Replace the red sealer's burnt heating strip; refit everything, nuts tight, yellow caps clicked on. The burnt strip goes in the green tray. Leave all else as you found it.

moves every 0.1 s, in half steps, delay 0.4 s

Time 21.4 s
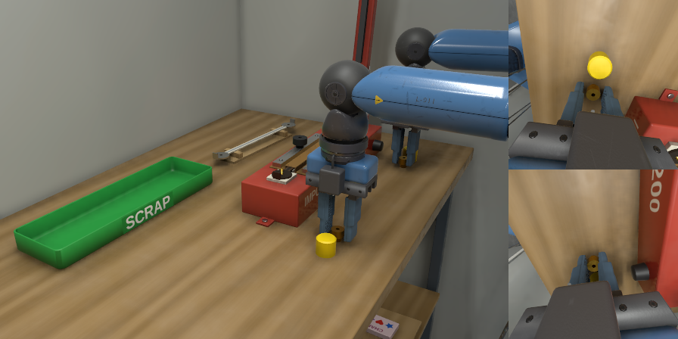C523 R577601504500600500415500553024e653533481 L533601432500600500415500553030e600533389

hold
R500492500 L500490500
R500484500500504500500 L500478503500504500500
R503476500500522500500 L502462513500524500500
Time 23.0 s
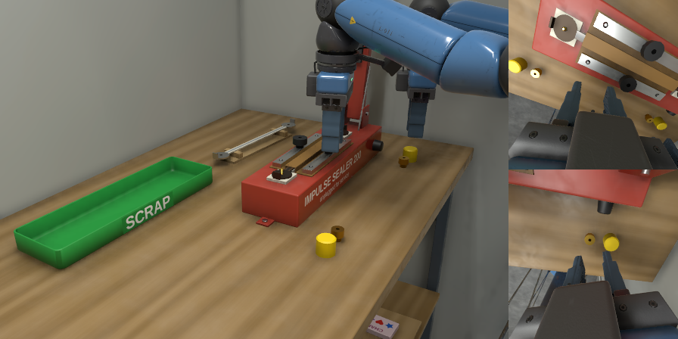C523 R582585505500600501536500593030e657533480 L535577472500600499547501588037e583529411

R500500500500500500500 L499516501501610499500
L500518500500610500500
L500516500500610500500
L500514500500610500500
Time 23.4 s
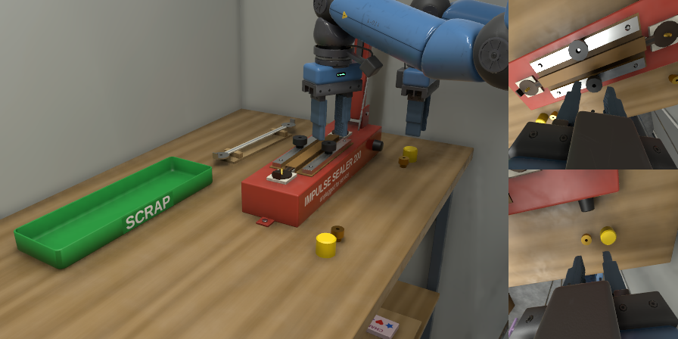C523 R582585505500600500553500585030e658533480 L535578481500600500597500524037e581527416

L500510500500608500500
R501498499 L501506499501608501500
L500504500501606501500
L500502500500584500500
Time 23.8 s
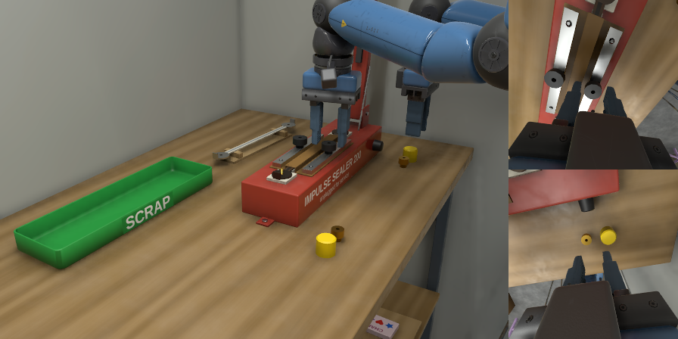C523 R582585505500600500553500585030e658533480 L535583481500600500576500435037e581527416

L500500500500556500463
L500500500500528500500
hold
R500500500
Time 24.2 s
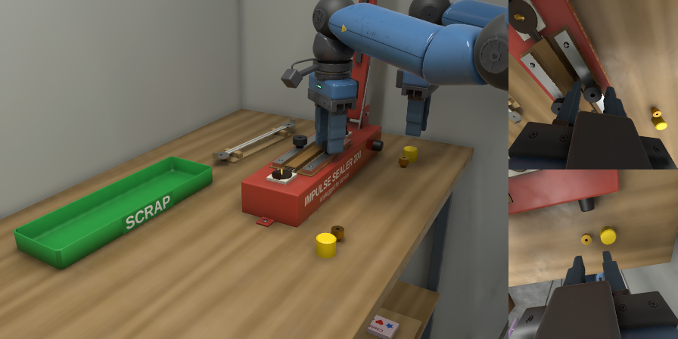C523 R582585504500600500553500585030e658533480 L535584481500600500511500401037e581527415

L501500499500492500500
L501500499500452500500
L501500499500408500500
L501500499500388500500
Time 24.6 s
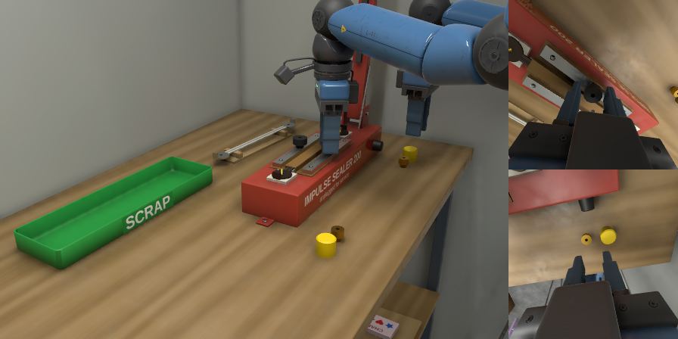C523 R582585505500600500553500585030e658533480 L535584481500600500499500400026e581527415

L500500500500384500500
L500500500500384500500
L500500500500384500500
L500500500500384500500
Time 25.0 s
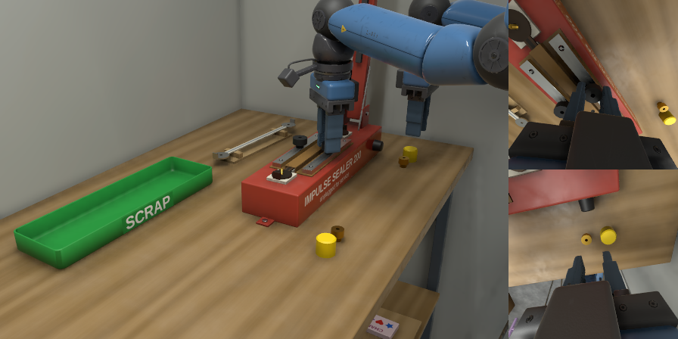C523 R582585505500600500553500585030e658533480 L535584481500600500544500410026e581527415

L500500500500392500511
L500500500500432500500
L500500500500476500500
L500500500500496500500
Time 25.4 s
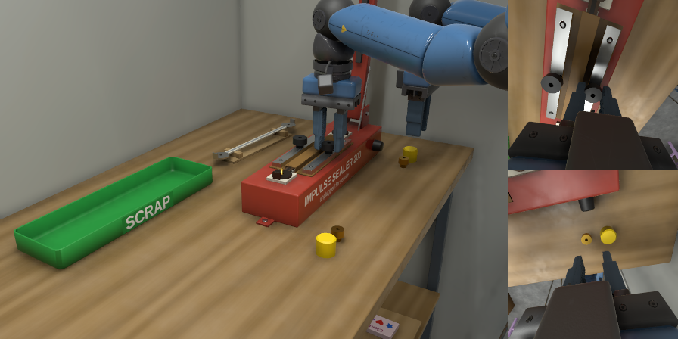C523 R582585504500600500553500585030e658533480 L535584481500600500599500488026e581527415

hold
hold
hold
hold
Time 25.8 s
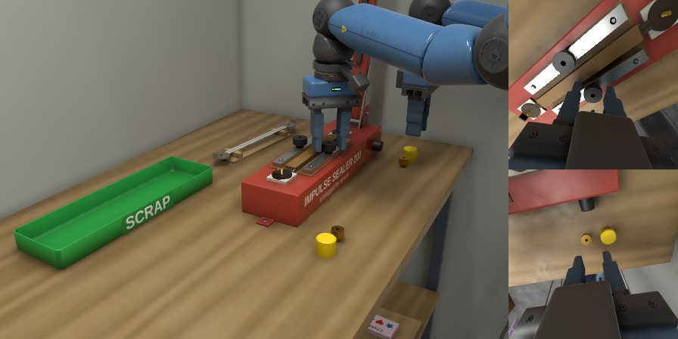C523 R582585505500600500553500585030e658533480 L535584481500600500598500519037e581527415

L502498510
L505496518
L510498504
L516500482
L515500473
L516500471
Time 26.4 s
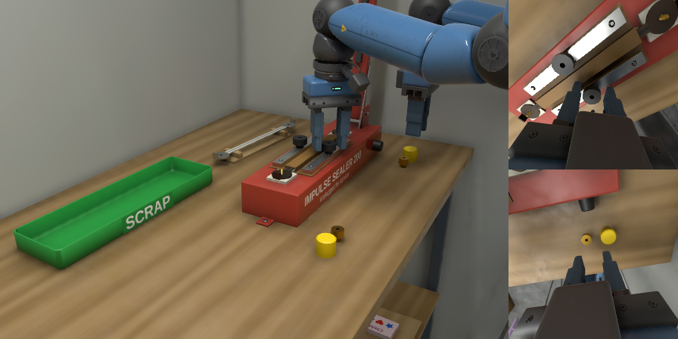C523 R582585505500600500553500585030e658533480 L536583483500600500598500518037e581527417

L520500475
L526500481
L531500493
L534500504
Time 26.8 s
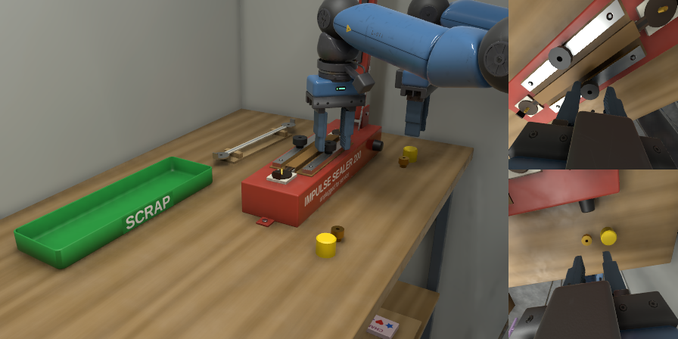C523 R581585505500600500553500585030e658533480 L537583478499600500598501519038e583529413

L530502515
L522502520
L509502528
L498502531
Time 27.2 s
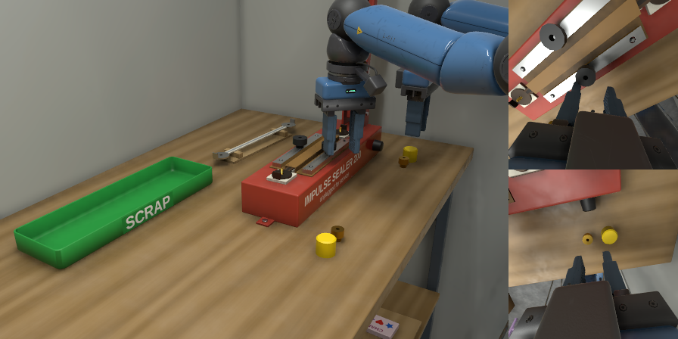C523 R582585504500600500553500585030e658533480 L543583475499600500598501519037e586530409

L491502530
L488502527
L488502527
L488502524
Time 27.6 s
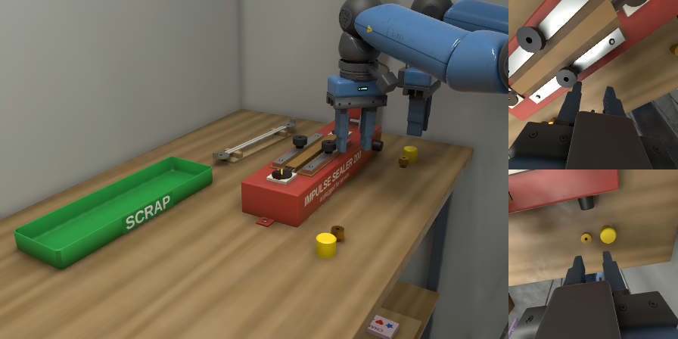C523 R583585504500600500553500585030e658533480 L546583480500600500598500519036e586529412

L481502523501502501500
L475502518
L471502508
L469502495
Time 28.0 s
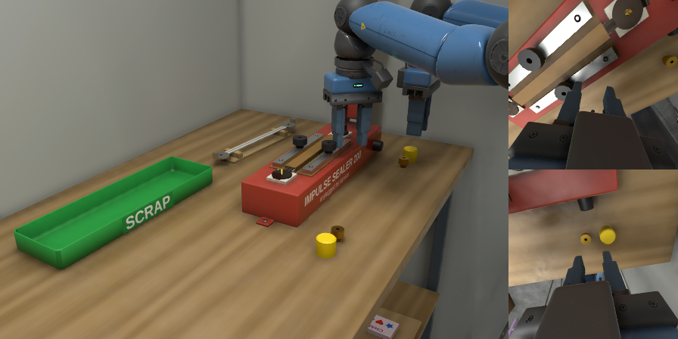C523 R582585505500600500553500585030e658533480 L545583485500600500598500519036e584528417

L473502485
L477502478
L489502471
L502502466
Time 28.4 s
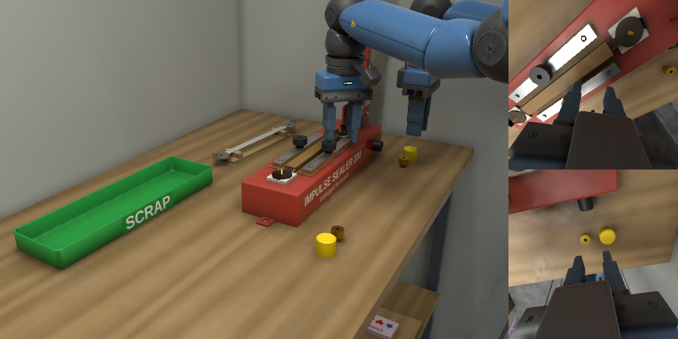C523 R582585505500600500553500585030e658533480 L540583488500600500598500518036e581526420

L510502466
L513502468
L513502471
L512502476
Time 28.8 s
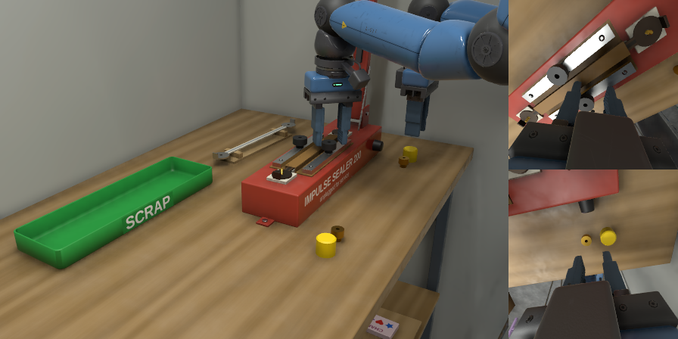C523 R581585505500600500553500585030e658533480 L536583483499600501598501518038e581527417

L518502478
L526502481
L532502489
L537502502
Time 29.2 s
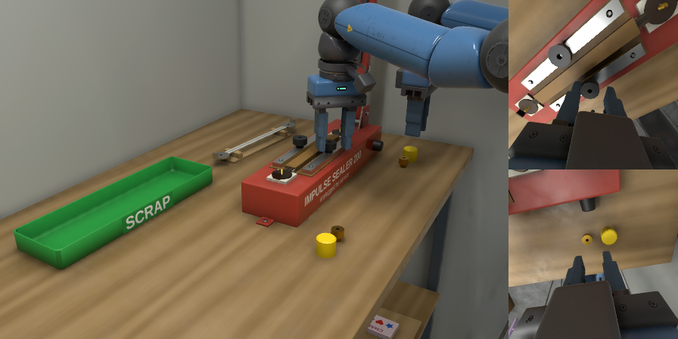C523 R582585504500600500553500585030e658533480 L537583478499600501598501518038e583529413

L536502514
L523500522
L509500528
L498500531
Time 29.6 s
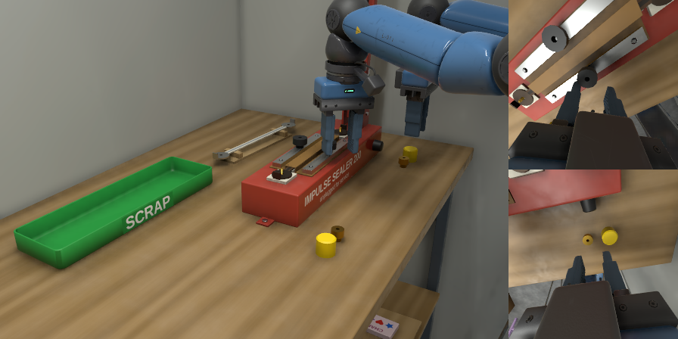C523 R582585504500600500553499585030e658533480 L541583475499600500598501519037e586530409

L491500530
L490500526
L487500526
L488500524
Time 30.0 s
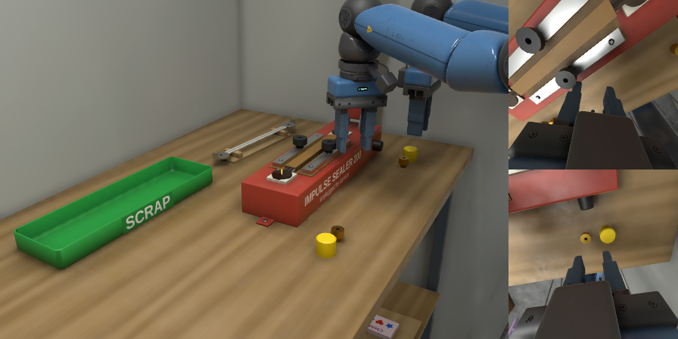C523 R583585505500600500553500585030e658533480 L546583481500600499598500518036e586529412

L482502525
L475502518
L471502508
L469502495
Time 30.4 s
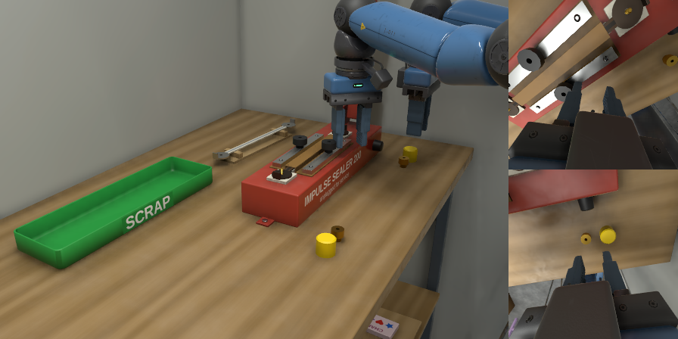C523 R582585504500600500553500585030e658533480 L544583486501600500598500518036e584527417

L473502485
L477502478
L489502471
L502502466
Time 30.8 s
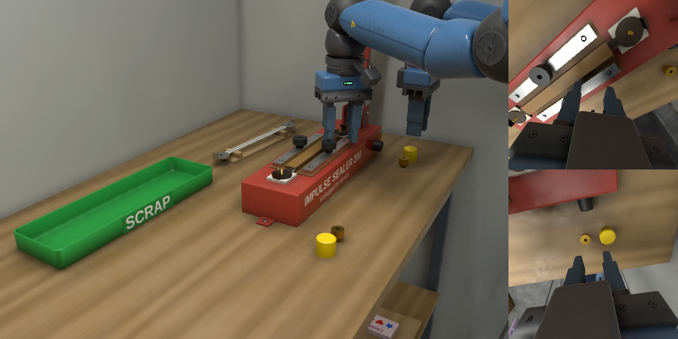C523 R582585505500600500553500585030e658533480 L539583488500600501598500518036e581526420

L510502466
L513502468
L512502473
L506502481499500499462
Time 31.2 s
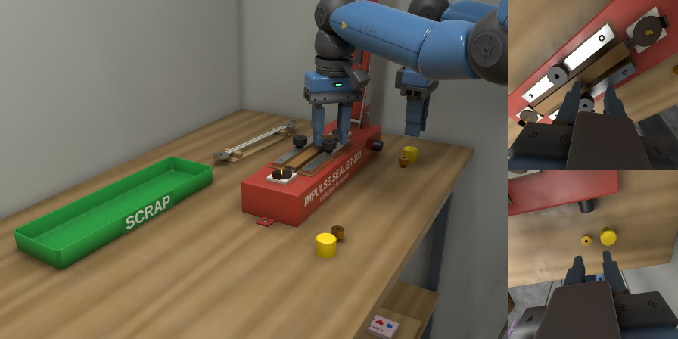C523 R581585505500600500553500585030e658533480 L536583483499600501598501518038e581527417

L499502499
L489502515
L491502513
L499502504501490499500
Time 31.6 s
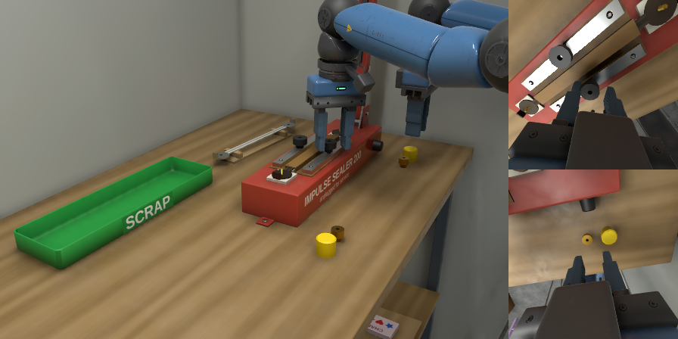C523 R582585504500600500553500585030e658533480 L536583479499600500598501518037e583528413

L499502504501450499500
L499502504500408500500
L499502504501388501500
L499502504501384501500
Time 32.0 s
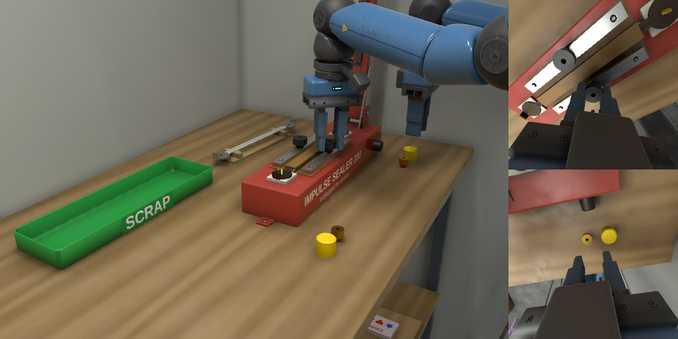C523 R582585504500600500553500585030e658533480 L535583480500600500598500521025e581527415

L497502503501382501500
L497502503501382501500
L496502502501382501500
L496502502501382501500
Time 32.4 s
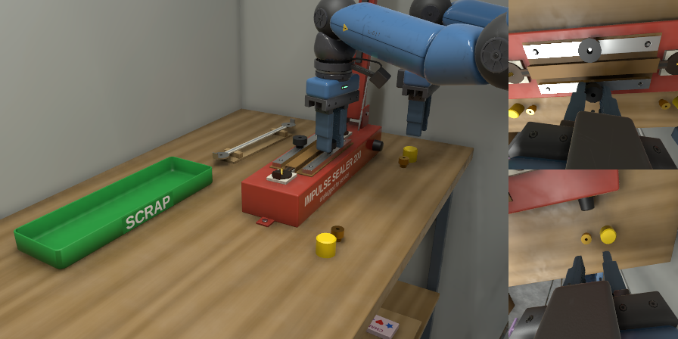C523 R582585504500600500553500585030e658533480 L535583480500600499555500583025e581527416

L494502500501384501500
L496502499501384501500
L496502499500382500500
L497500497500382500500
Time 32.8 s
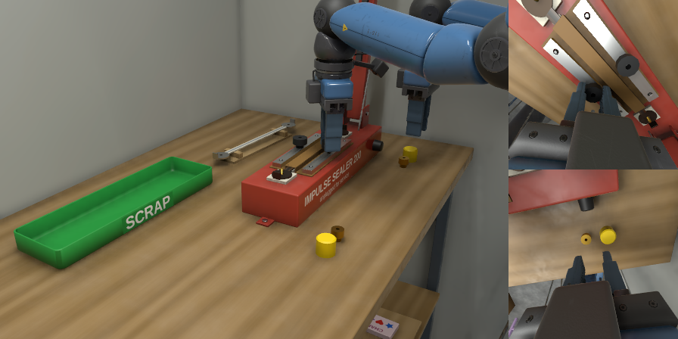C523 R582585505500600500553500585030e658533480 L536583481500600500460500592025e581527416

L497496497499382501500
L498492496499390501500
L498494496500432500500
L500498497500476500500
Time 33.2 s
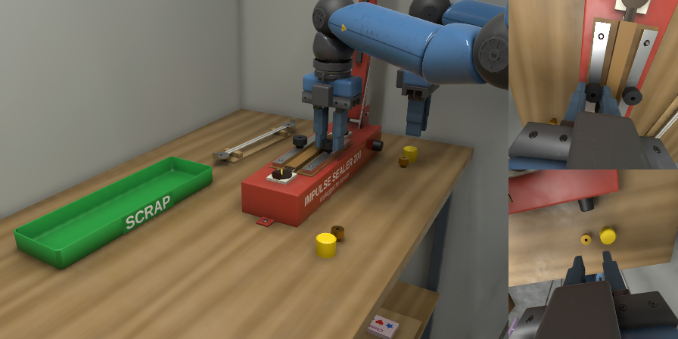C523 R582585505500600500553500585030e658533480 L535583481500600501407500538025e581527416

hold
hold
L501488496
L500478494
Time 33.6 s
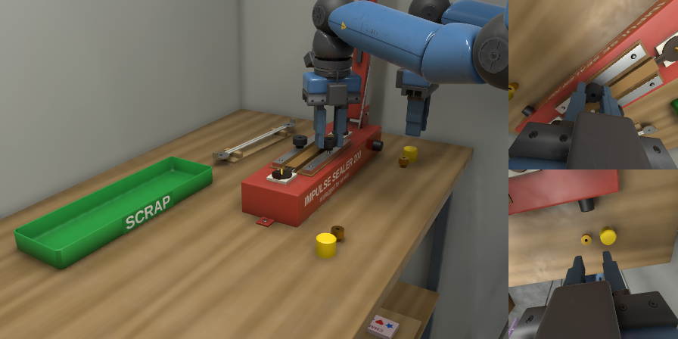C523 R582585505500600500553500585030e658533480 L535582481500600501401500486025e581527415

L501476487500508500500
R499498499500502500507 L503480476500518500500
R487490496500510500500 L506494456500526500500
R471482492500520500500 L506510440500534500500
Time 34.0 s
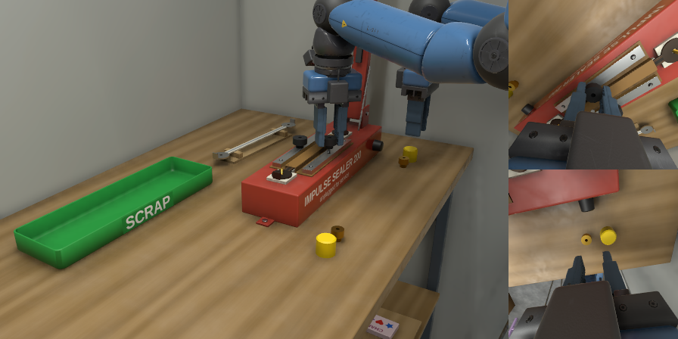C523 R582585505500600500553500585030e658533480 L535580481500600500401500486025e581527415

R449480485500530500500 L509526420499536499500
R427482478500538500500 L508536406499536499500
R404488474500542500500 L508548404500536500500
R386496470500544500500 L510556411499536501500
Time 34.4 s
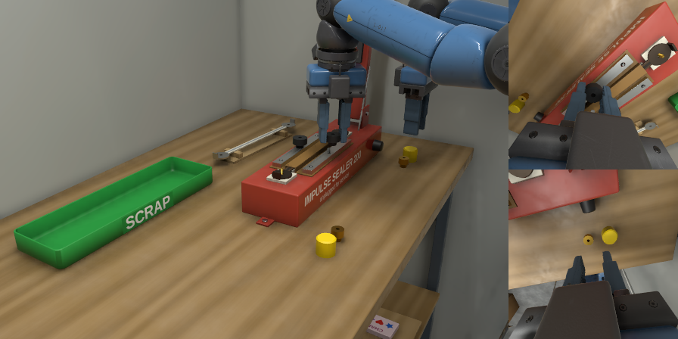C523 R579583504500600500559500581037e655533481 L536579472500600501400500505025e585530409

R381498469499544501500 L509558426499536501500
R383498470499542501500 L507556443500536500500
R386500470500542503500 L504548463500528500500
R391498470501544501500 L502536480499518501500
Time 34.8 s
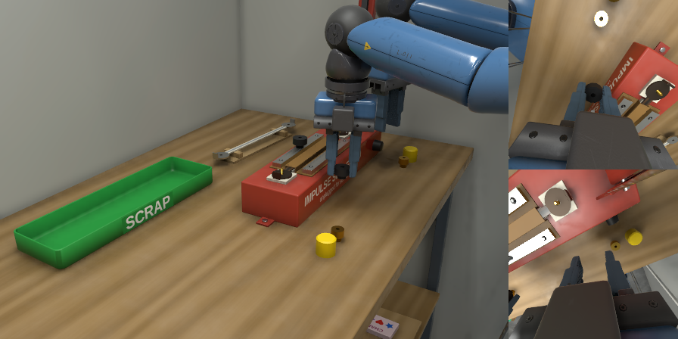C523 R555580497501600500584499555037e636530484 L538591449500600500407500536025e594533395

R410498476500544500500 L500524492499510501500
R431498483499542501500 L500516497
R456500489500542503500 L500510500
R476500494500544503500 L501504501500500500512
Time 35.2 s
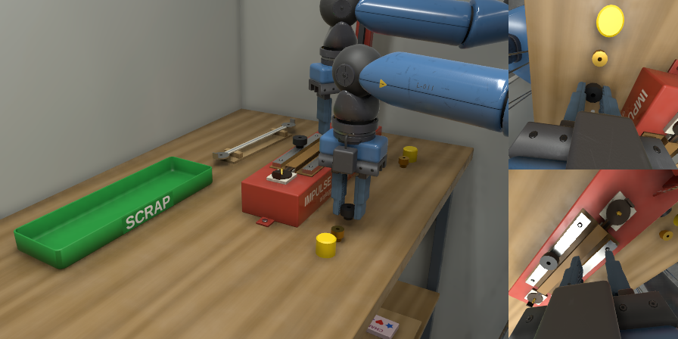C523 R534580492501600501596499529037e613521484 L539600442500600500414500552025e599533390

R491500497499544501500
R497502500500542500500
R499510501500542500500
R500518500500540500500
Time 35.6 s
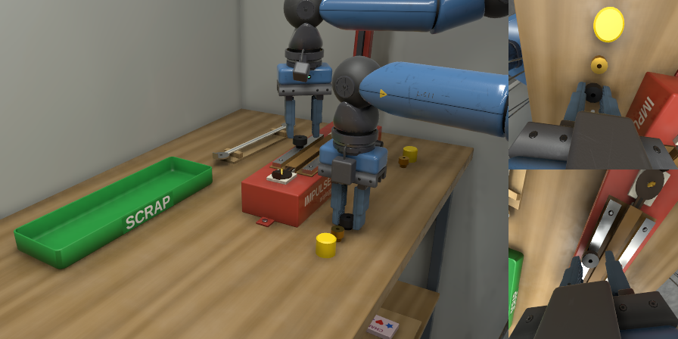C523 R522580489500600500600500496037e602513483 L539602442500600500415500553025e599533390

R500516500501532501500
R500508500501522501463
hold
hold
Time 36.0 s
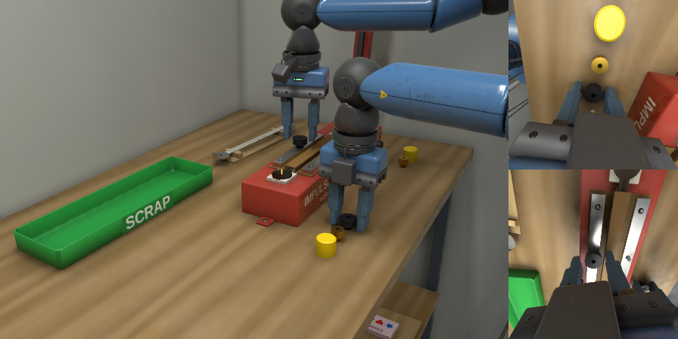C523 R522583489500600500592500461037e601513483 L539602442500600500415500553037e599533390

L500500500
R500500500500492500500
R500500500500452500500
R500500500500408500500
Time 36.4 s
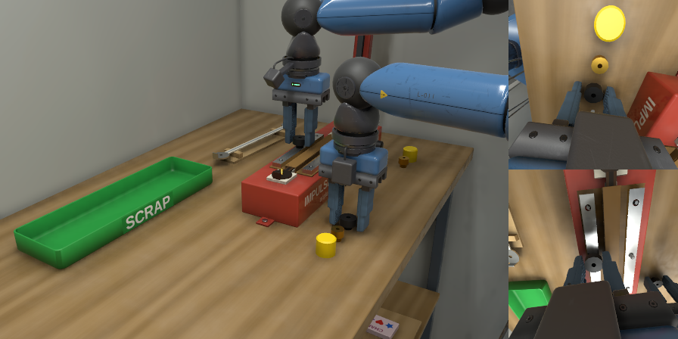C523 R522584489500600501589500455027e601513483 L539602442500600500415500553037e599533390

R500500500500388500500
R500500500500384500500
R500500500500384500500
R500500500500384500500
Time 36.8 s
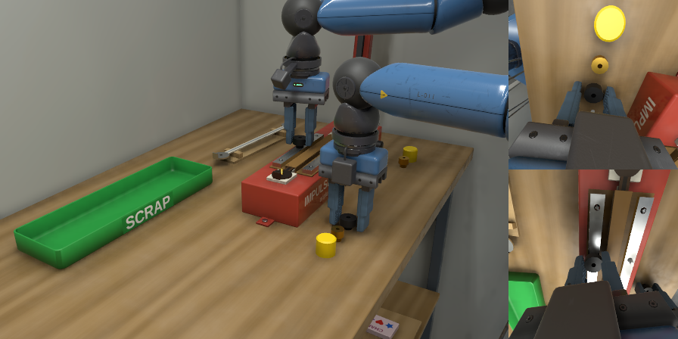C523 R522584489500600501600500501027e601513483 L539602442500600500415500553037e599533390

R500500500500384500500
R500500500500392500510
R500500500501432499500
R500500500501476499500
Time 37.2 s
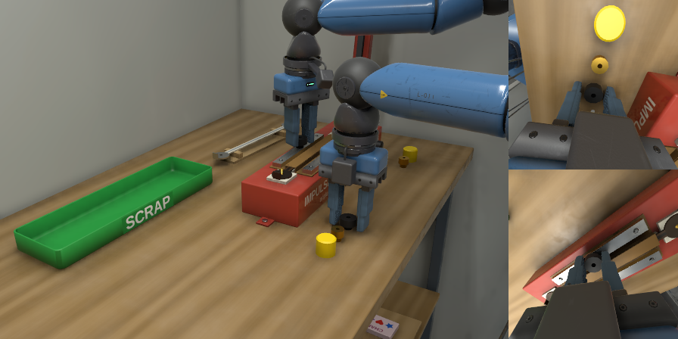C523 R522584489499600500571500570027e601513483 L539602442500600500415500553037e599533390

R500500500500496500500
hold
hold
hold
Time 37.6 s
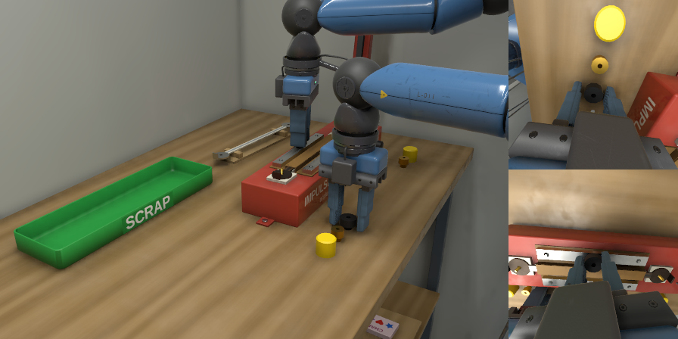C523 R522584489500600500526500597029e601513483 L539602442500600500415500553037e599533390

hold
R492498506 L500488500
R488498510500502500500 L501474499500504500500
R503498511 L498458493500522500500
R521500506 L495446487500546500500
R531500502 L495442479500572500500
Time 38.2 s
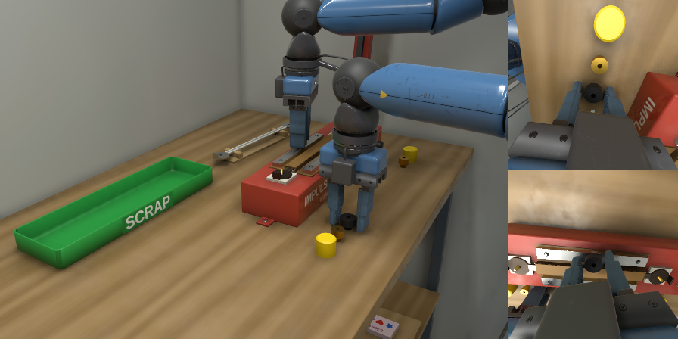C523 R521584489500600500526500597037e600512483 L539601442500600500415500553037e599533390

R533500500 L495446470500594500500
R531500505 L490458464500602500500
R527500515 L489472459499604499500
R519500523 L490488464497604500500
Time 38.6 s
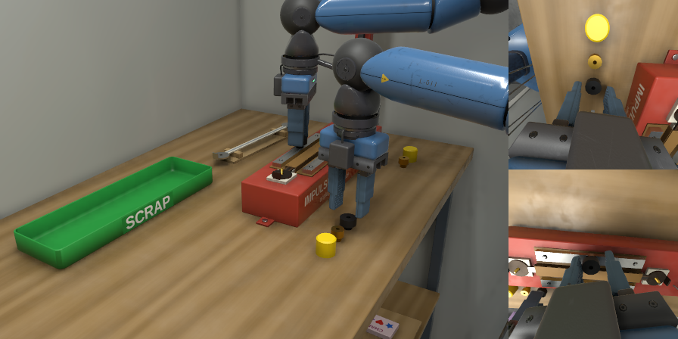C523 R523583490499600500527501596037e603515484 L538592440500600500431500573037e600533389

R511502532 L492500473499600501500
R500502535 L494506486500580500500
R491502533 L496506493499554499500
R481502523 L494504497499528499500
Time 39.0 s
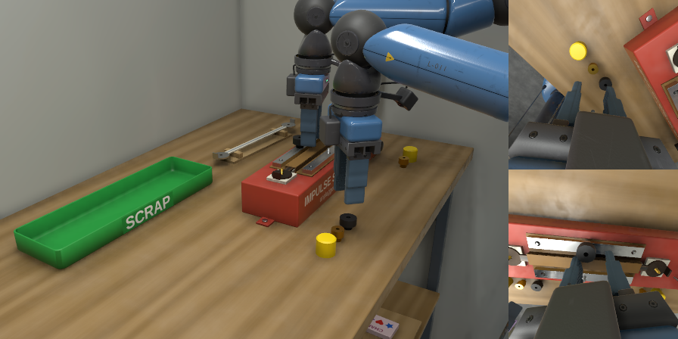C523 R529583490500600499526501597037e609518484 L536584430500600500511500599037e602533387

R472502515
R469502507
R470502502 L499500499
R472502501
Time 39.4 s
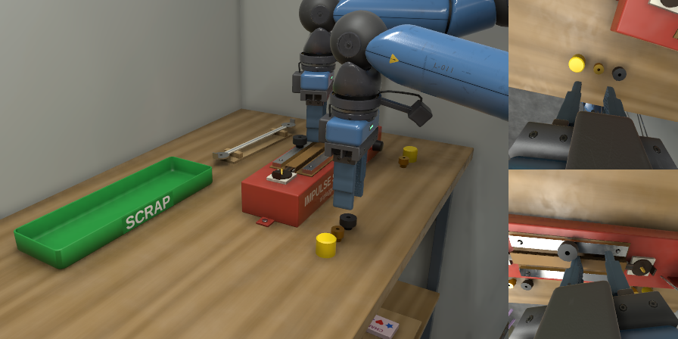C523 R529583497500600500527500596036e608517486 L535585428500600500553500585037e603533387

R474502498500500500500
R473500494
R475500485
R481500477
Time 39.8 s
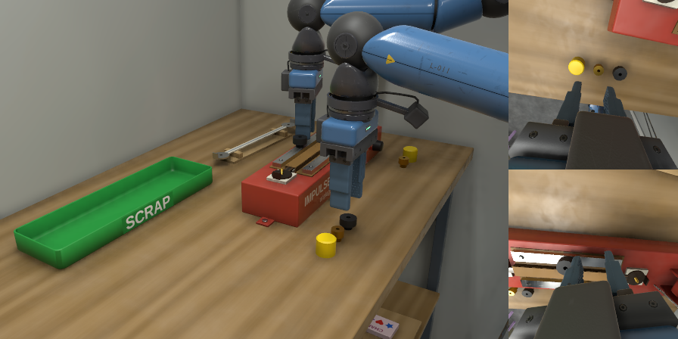C523 R524583499500600500527500596036e601513488 L535585428500600500553500585037e603533387

R490502469
R500502467
R510502469
R522502477
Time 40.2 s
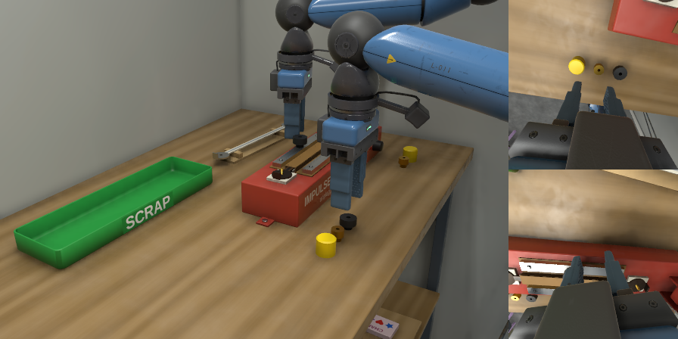C523 R519583498500600501527499596036e596508487 L535585428500600500553500585037e603533387

R531502485
R532502495
R531502499
R531502499
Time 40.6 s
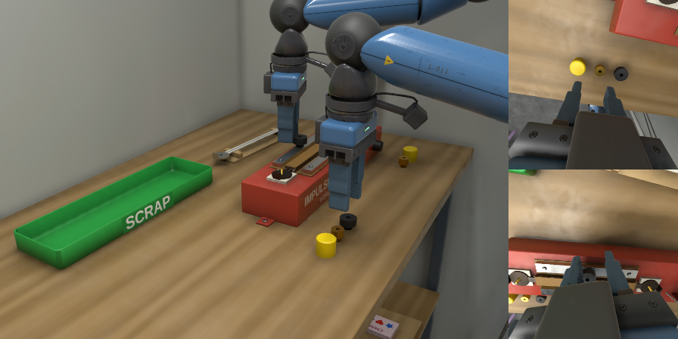C523 R517583492499600500527500596037e597509485 L534585428501600500553500585037e603533387

R530502500
R530502506
R527502515
R521504525
